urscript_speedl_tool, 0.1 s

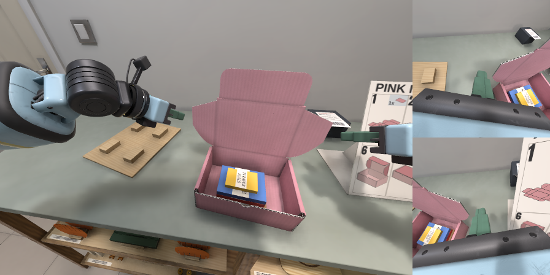R 329 204 275, -17 57 81, 98 3 18, 0. L -77 206 378, 54 57 62, 77 -4 -64, 0. Base. Camera 375, 0 60 80, 100 0 0

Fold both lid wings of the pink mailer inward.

speedl(in_tool([0.000, 0.000, 0.000, 0.00, 0.00, 0.00]), a=5) # right
rq_move(255) # right
speedl(in_tool([0.000, 0.000, 0.000, 0.00, 0.00, 0.00]), a=5) # left
rq_move(254) # left
set_base([0.000, 0.000, 0.00])
